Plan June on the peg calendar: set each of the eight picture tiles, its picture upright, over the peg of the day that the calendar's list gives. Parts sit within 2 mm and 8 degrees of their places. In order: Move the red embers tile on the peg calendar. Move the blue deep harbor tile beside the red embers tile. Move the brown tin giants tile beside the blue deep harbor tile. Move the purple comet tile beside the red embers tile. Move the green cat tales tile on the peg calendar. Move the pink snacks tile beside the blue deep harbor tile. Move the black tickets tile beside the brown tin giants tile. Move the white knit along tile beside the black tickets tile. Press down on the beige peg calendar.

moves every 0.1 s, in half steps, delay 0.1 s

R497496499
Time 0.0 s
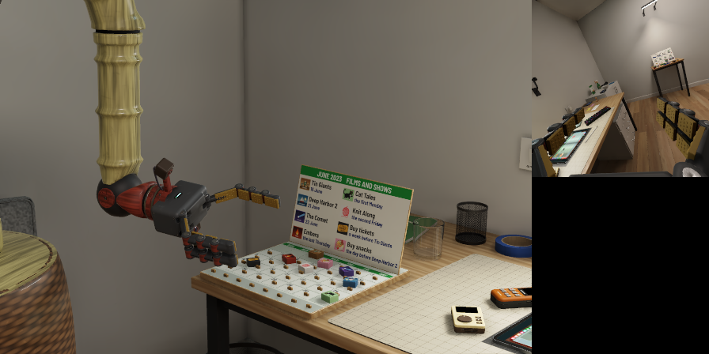C515 R490608581586507449450533420132e425499612

B502499499
B506498498
B511495495
B517492493
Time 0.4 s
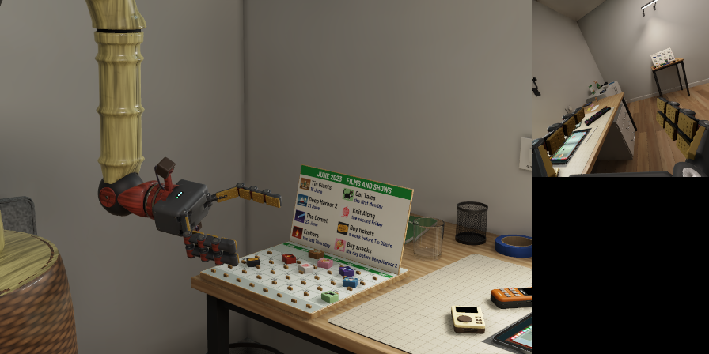C515 R491608581585507449449533420132e426499613

B523490491
B528488488
B532486486
R498498496 B536484485
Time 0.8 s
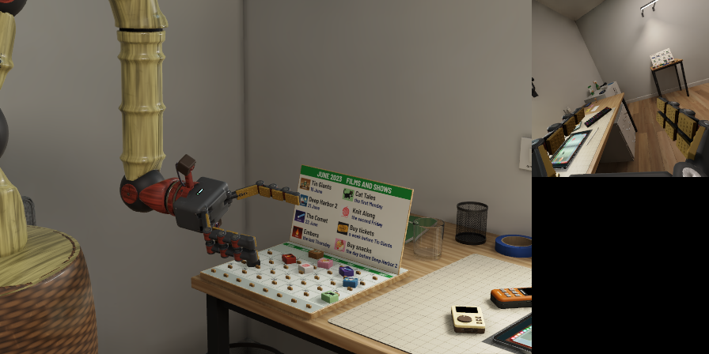C515 R500608586584507446447533422132e434499618

B540482484
B542481482
B544481481
B545480481
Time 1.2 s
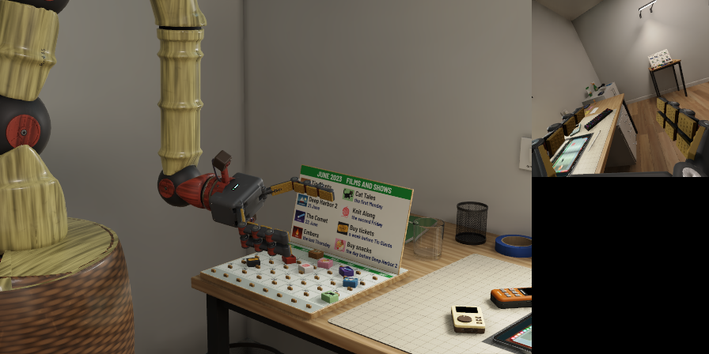C515 R514608591581507442443533425132e450499626

B545480481
B544480482
B543481482
B540482483
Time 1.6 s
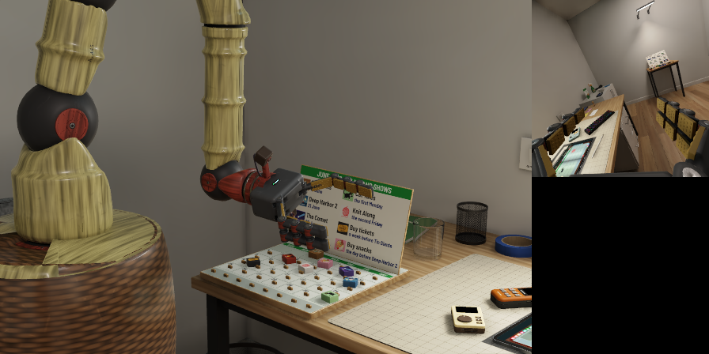C515 R530608597578507438439533428132e468499635

B537484484
B533486486
B529488488
B524489491
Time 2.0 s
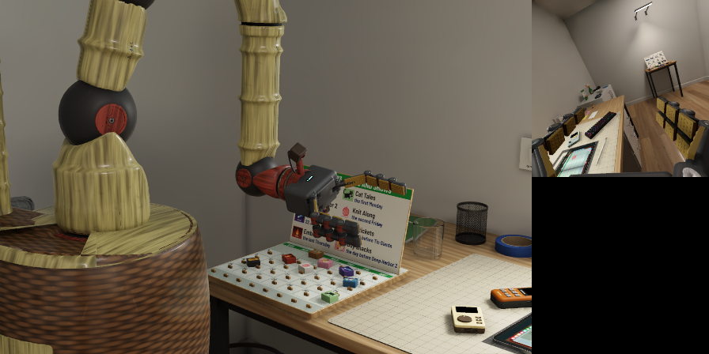C515 R544608601575507434436533431132e483499642

B518492493
B513494495
B507497497
hold
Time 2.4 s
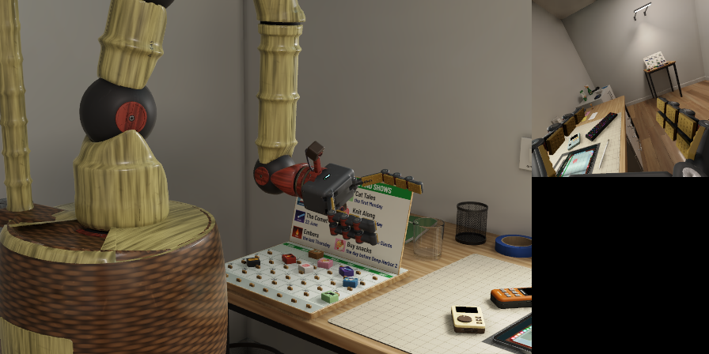C515 R550608602574507433435533432132e492499645

hold
hold
hold
R500498504500500500460
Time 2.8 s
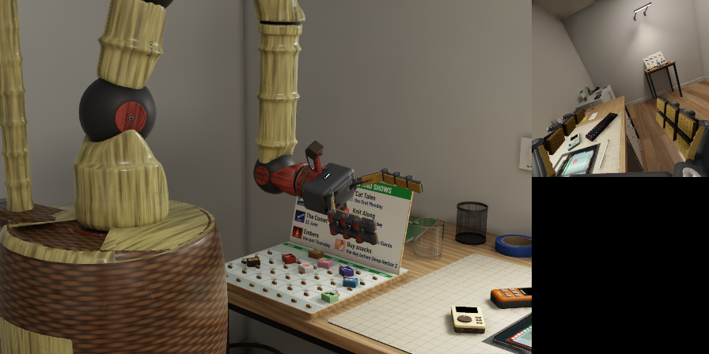C515 R550608602574507433435533432132e492499646

R493498519499494503460
R489496538498488505460
R483496563495480509500
R479496583493476510500
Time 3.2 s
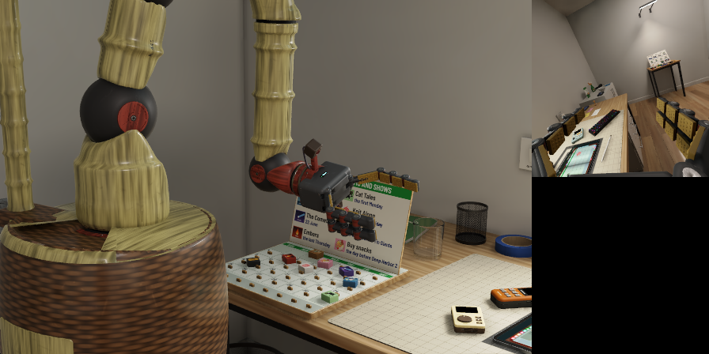C515 R549608608577509437438530428130e491498648

R478498592494472511460
R479498593495472513460
R481498592493470514460
R481498592494470511460
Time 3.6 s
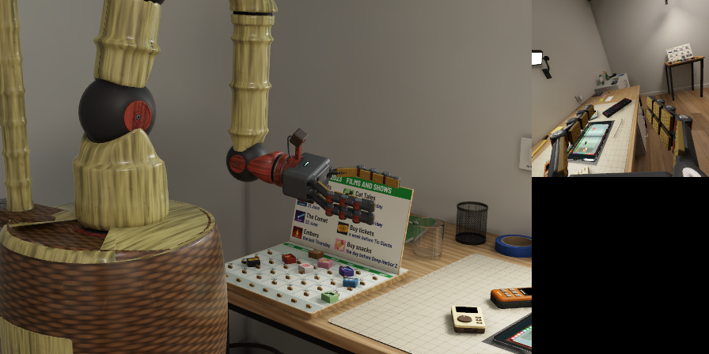C515 R545609627587513452450522416098e482495656

R482498590494470511460
R483498592495472513460
R483500592493472514460
R484498593493470514467
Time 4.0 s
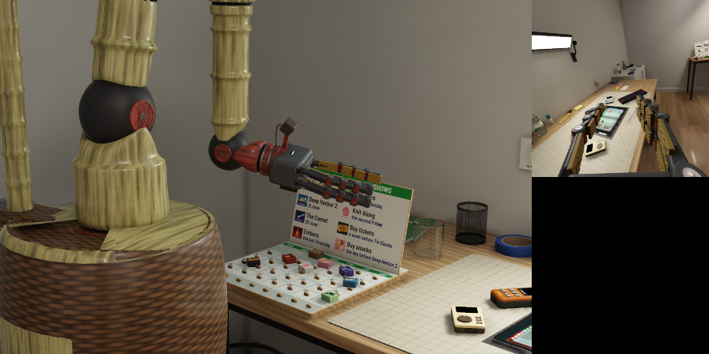C515 R541609646593520470467514407061e473491661

R484498593495470513500
R483498592495470513500
R483500592495470513500
R486500593495470513500
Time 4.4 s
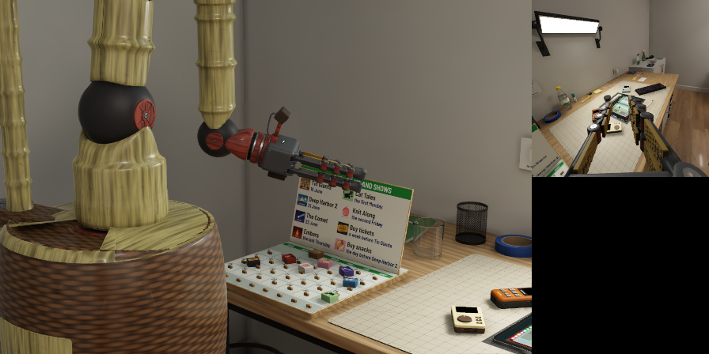C515 R537609666596527488486507401033e465487663

R486498594495470513500
R486498593493470514500
R486498593493470514500
R486500593495470513500
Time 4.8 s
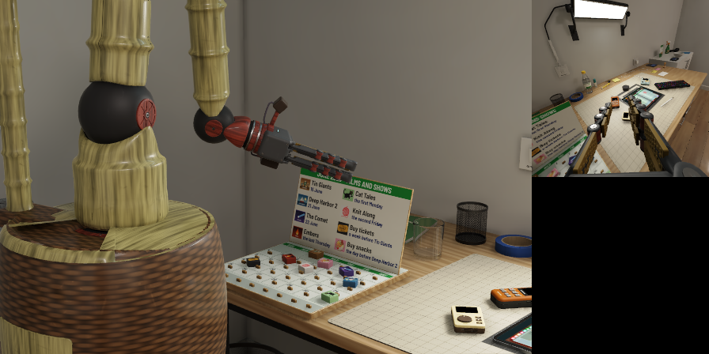C515 R534610685593536506505502400033e459483663

R486500593495470513500
R486500593495470513500
R486498594495470513500
R486500594493470514500
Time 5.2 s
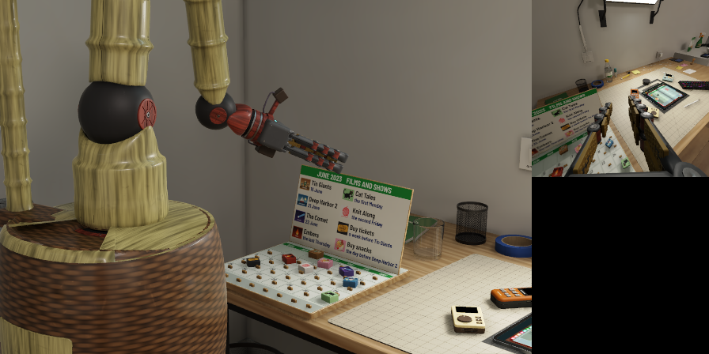C515 R531610705587544522525499403033e456480662

R488500594493470514500
R488498594495470513500
R488498594495470513500
R486500594493470514500
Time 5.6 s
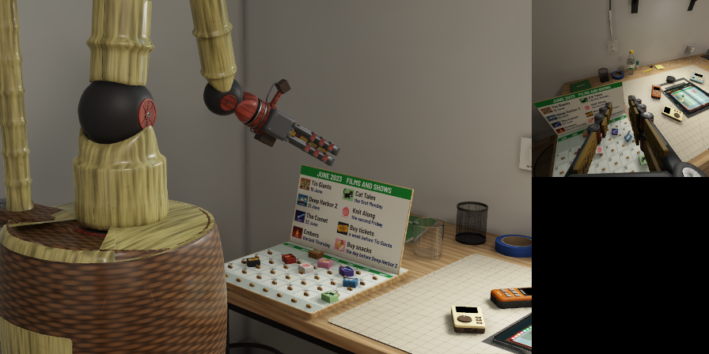C515 R528611725577553536544498410033e456478662

R486500594493470514500
R487498592495470513500
R490498578497474512500
R494498558498480510500
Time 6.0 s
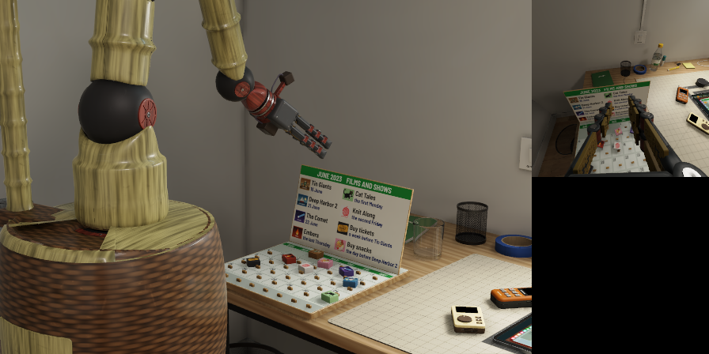C515 R525612745563561547561498421033e457478664

R497496532499488507500
hold
hold
hold
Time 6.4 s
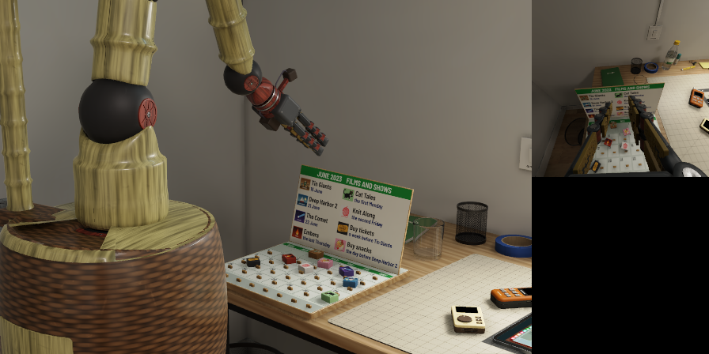C515 R524612751557565551567500425033e458478665

hold
hold
R503496497
hold
hold
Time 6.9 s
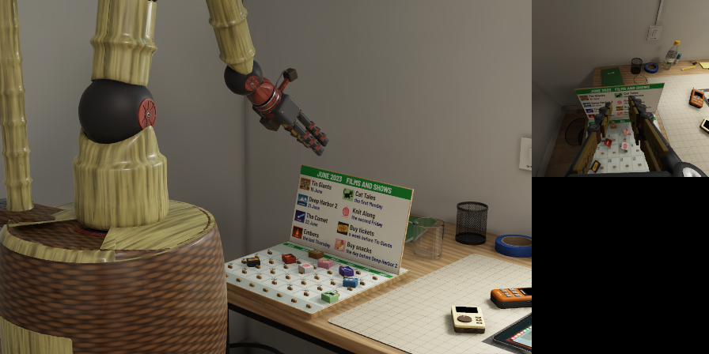C515 R524612751557565551567500425033e458478665

hold
R501498497
R501506497e504512509
R501518497e504524509
R500530496e504536509
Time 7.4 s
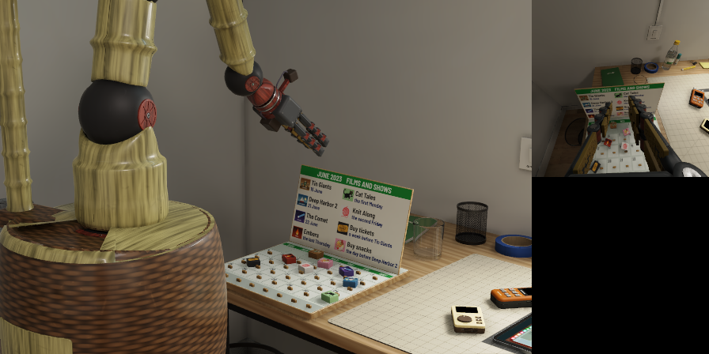C515 R524613751557565551567500425033e458479665

R501538497e506542513
R501538497e506542513
R501532497e504538509
R500526496e503536505
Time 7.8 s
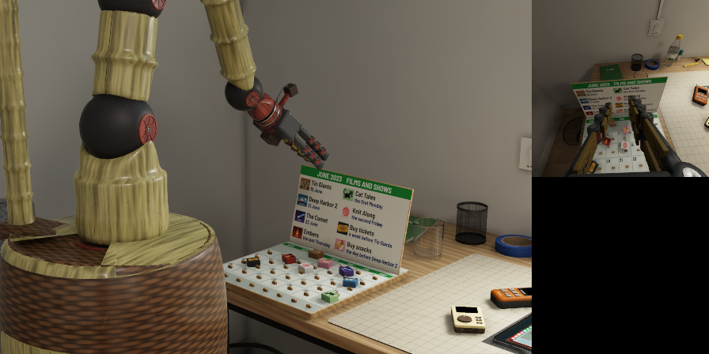C515 R524622751557565551567500425033e459486667

R500526496e503536505
R498528496e503536505
R499530498e503538507
R501528497e503538505
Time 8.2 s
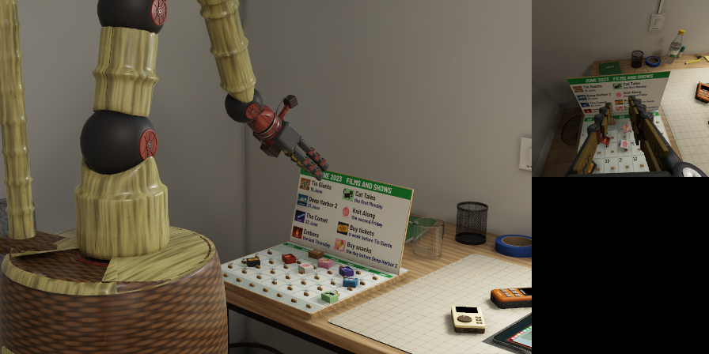C515 R524628750557564551567500425033e459493666

R501530497e503538507
R501530497e503536507
R501528497e503536507
R501528497e503536505
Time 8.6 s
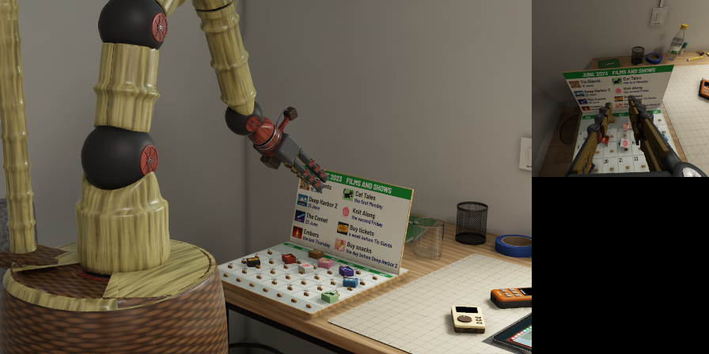C515 R524635751557565551567500425033e459499667

R500526496e502536504
R500526496e500536504
R501530497e503538507
R501530497e503538507
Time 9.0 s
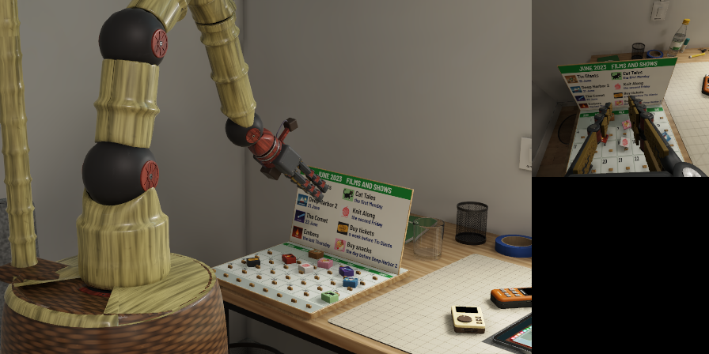C515 R524641750557564551567500425033e459506666

R501528497e501536506
R499528498e503536505
R498528496e501536506
R500528496e503536505
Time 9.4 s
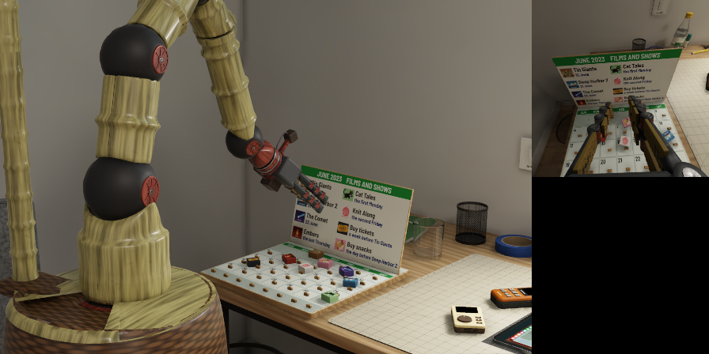C515 R524648751557565551567500425033e459513666

R501526497e503536505
R501530497e503538507
R501530497e503538507
R501528497e503536505
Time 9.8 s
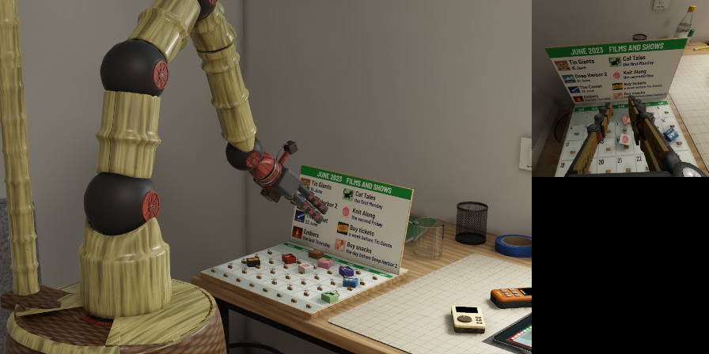C515 R524655750557565551567500425033e459519666

R501526497e503536505
R499528498e501536506
R499524498e500534504
R501514497e498526501
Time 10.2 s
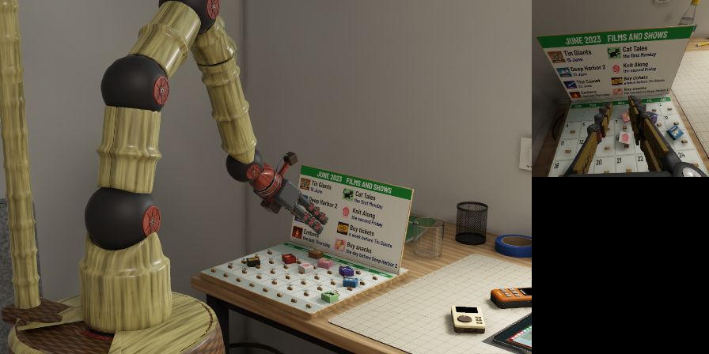C515 R524661751557565551567500425033e459526666

Re500514500
hold
hold
hold
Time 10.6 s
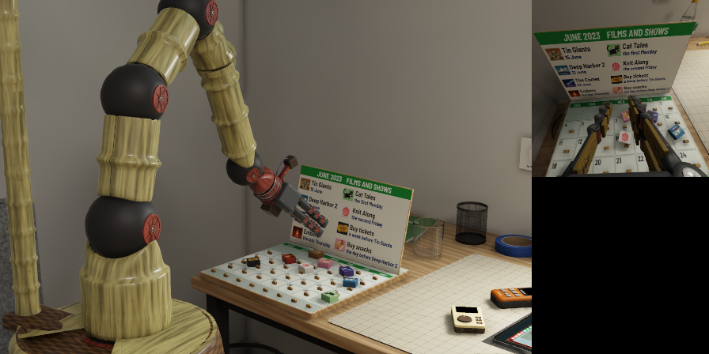C515 R524662750557564551567500425033e458529665

hold
R489510505496506502500
R479526512494514505504
R467538524493524508500
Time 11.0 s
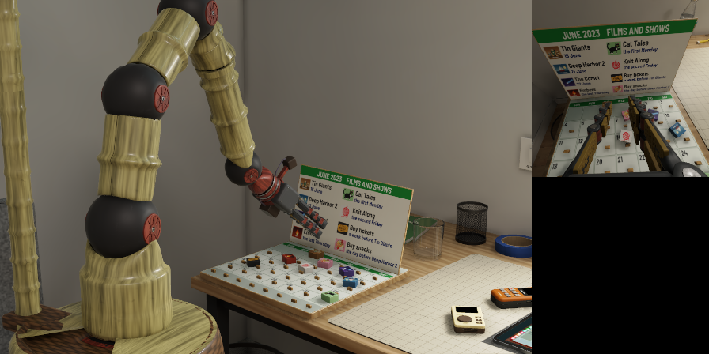C515 R523664751558566548565499424033e458529666

R461544529492530512500
R457544531491532515500
R458542528491530515500
R463534524493526514500
